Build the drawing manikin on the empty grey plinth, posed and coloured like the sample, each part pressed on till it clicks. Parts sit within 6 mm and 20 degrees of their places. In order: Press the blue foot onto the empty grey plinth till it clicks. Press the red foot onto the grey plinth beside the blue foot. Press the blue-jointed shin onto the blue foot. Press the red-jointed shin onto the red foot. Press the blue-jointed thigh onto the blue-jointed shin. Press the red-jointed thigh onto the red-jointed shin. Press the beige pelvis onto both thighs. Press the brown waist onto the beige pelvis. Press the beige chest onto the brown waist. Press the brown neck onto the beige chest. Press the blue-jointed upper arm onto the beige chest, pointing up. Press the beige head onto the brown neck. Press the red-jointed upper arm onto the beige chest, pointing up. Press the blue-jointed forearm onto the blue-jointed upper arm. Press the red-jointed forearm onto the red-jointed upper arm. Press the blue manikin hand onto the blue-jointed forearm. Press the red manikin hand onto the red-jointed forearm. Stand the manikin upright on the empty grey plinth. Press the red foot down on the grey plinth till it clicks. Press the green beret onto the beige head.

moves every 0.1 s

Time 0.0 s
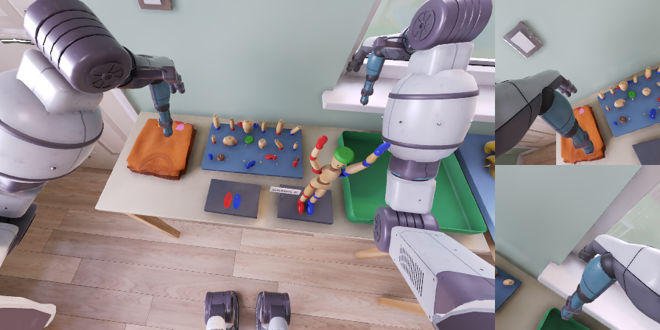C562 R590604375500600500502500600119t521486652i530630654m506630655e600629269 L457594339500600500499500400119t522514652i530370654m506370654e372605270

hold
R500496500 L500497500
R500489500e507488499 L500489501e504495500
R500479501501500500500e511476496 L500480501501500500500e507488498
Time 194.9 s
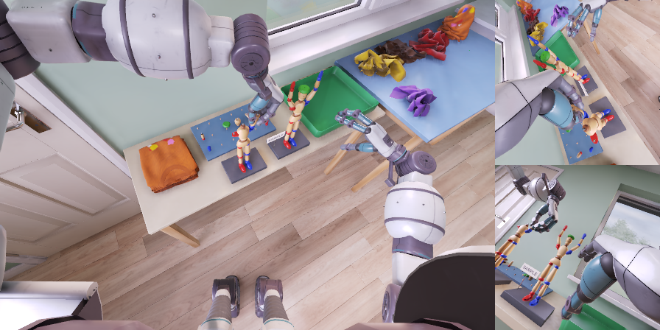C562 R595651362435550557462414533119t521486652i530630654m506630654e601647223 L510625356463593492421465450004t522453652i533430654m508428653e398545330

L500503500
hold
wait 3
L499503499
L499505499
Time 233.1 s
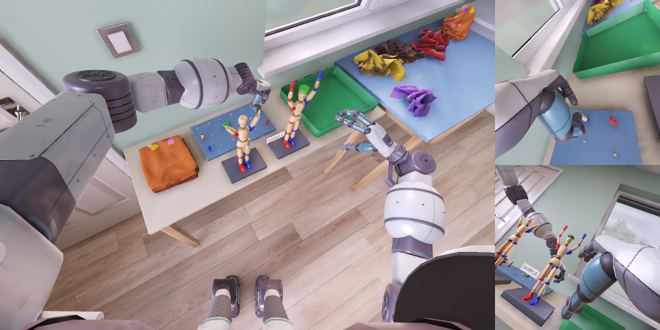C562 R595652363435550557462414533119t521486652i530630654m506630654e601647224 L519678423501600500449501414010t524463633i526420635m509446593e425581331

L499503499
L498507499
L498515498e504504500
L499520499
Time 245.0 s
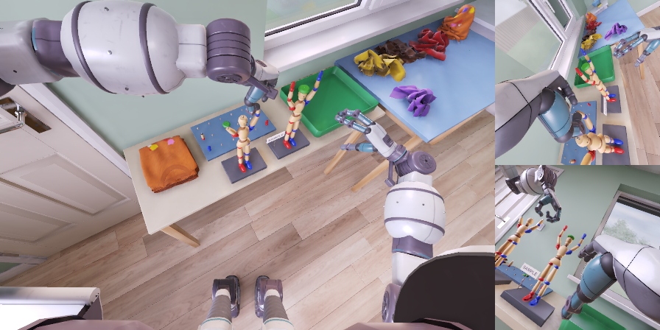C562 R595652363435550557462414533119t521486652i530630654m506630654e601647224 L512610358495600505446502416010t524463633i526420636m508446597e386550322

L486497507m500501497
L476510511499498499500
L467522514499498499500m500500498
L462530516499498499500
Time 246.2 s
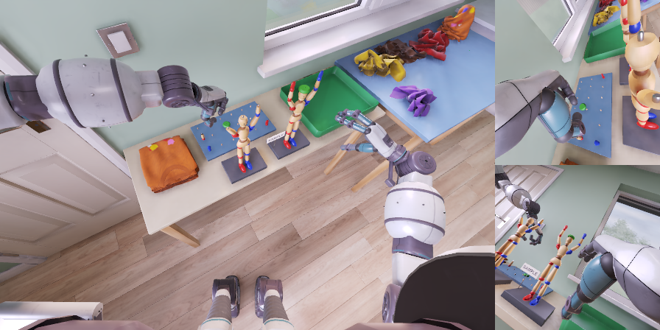C562 R595652362435550557462414533119t521486652i530630654m506630654e602647223 L475645375498600501454500411010t524463633i526420636m508445593e364561302

L468542515500497499500e493513488
L468544514500497499500e495515489
L469544515500497499500e497515491
L471543514500497499500e500515493
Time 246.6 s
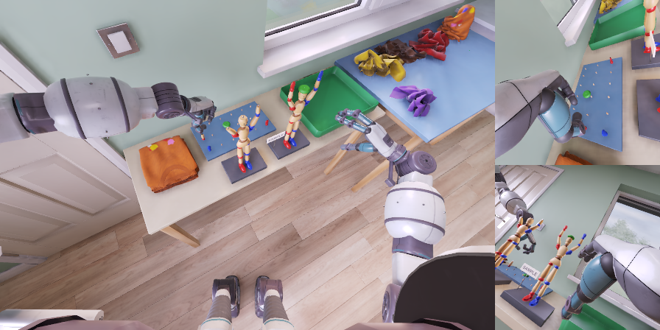C562 R595651362435550557462414533119t521486652i530630654m506630654e602647223 L461665382499600500458500409010t524463633i526420636m508445593e362566298

L475542512500498499500e502516495
L481535509501498499500e502514497
L488526505e503511499
L494516502
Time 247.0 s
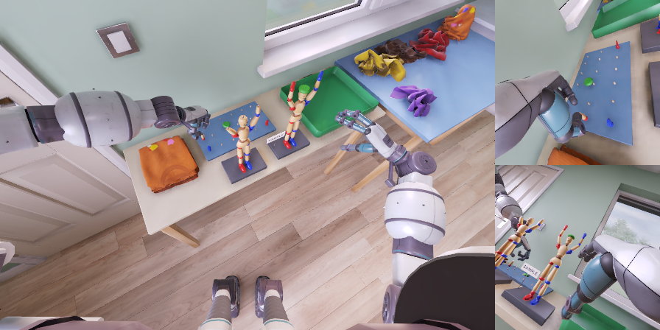C562 R595652362435550557462414534119t521486652i530630654m506630654e602647223 L454677385500600500460500408010t524463633i526420636m508445593e363571296

L498505502
hold
hold
hold
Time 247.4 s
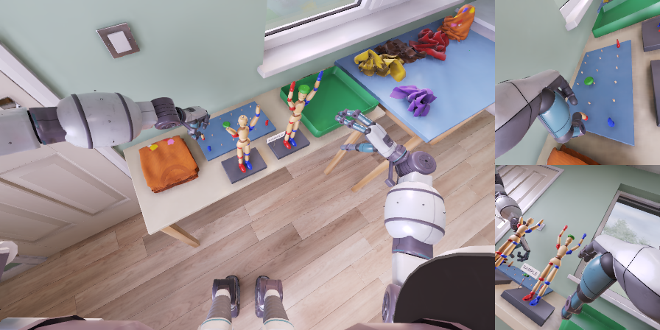C562 R595651362435550557462414533119t521486652i530630654m506630654e601647223 L453679386500600501460501408010t524463633i526420636m508445593e364572296

hold
hold
L500503500
L499507501
L499514501
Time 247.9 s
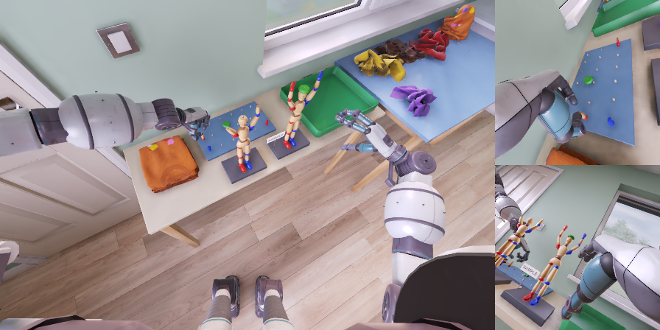C562 R595651362435550557462414533119t521486652i530630654m506630654e601647223 L453680386500600501460501408010t524463633i526420636m508445593e364573297

L500519501
L500520500
L500517500500500500500
L500513500
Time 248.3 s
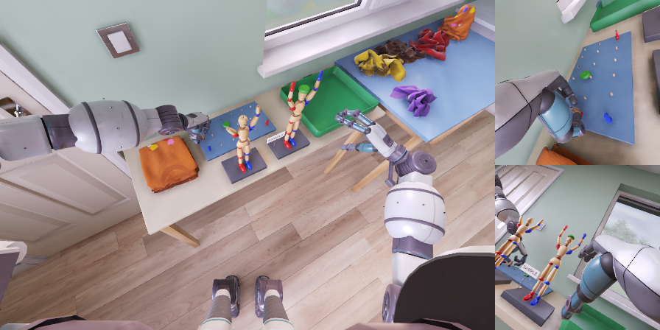C562 R595651362435550557462414533119t521486652i530630654m506630654e601647223 L453688386500600500460500408010t524463633i526420636m508445593e366577297

L500510500
L500506500
L500504500
L500502500
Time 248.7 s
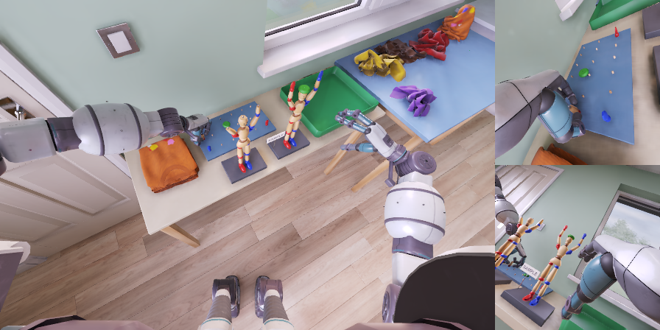C562 R595651362435550557462414533119t521486652i530630654m506630654e601647223 L453691386500600500460500408010t524463633i526420636m508445593e367579297

L500501500
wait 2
Lt500497500i500504500
Lt500496500i500505500
Lt500496500i501505500
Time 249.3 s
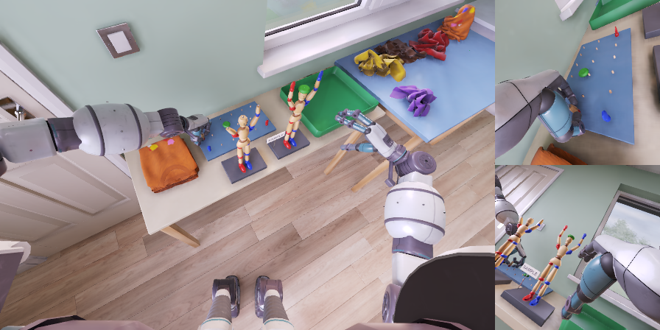C562 R595651362435550557462414533119t521486652i530630654m506630654e601647223 L453691386500600500460500408007t524462633i526422636m508445593e367579297

Lt500497500i501505500
Lt500502500i501505500
Lt500503500i500505500
Lt500499499i500501499m500500499
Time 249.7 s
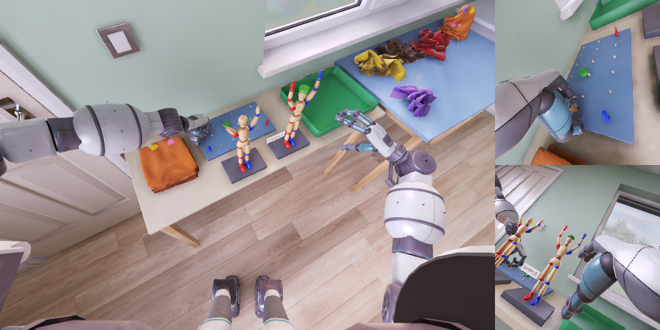C562 R595651362435550557462414533119t521486652i530630654m506630654e601647223 L453691386500600500460501408004t524461633i527429636m508445593e367579297

Lt500495498i500501498m500500497
Li500501498m500501496
Lt500495499i500503499m500500496
Lt501495499i501504499m500500496
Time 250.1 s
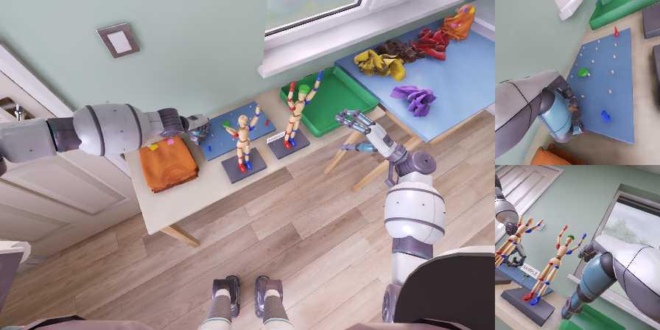C562 R595651362435550557462414533119t521486652i530630654m506630654e601647223 L453691386500600500460500408001t524459633i527429635m509446589e367579297

Lt501495498m500500496
Lt501494498i501505498m500500496
Li501506498m500500496
L500497500t501494498m500500496
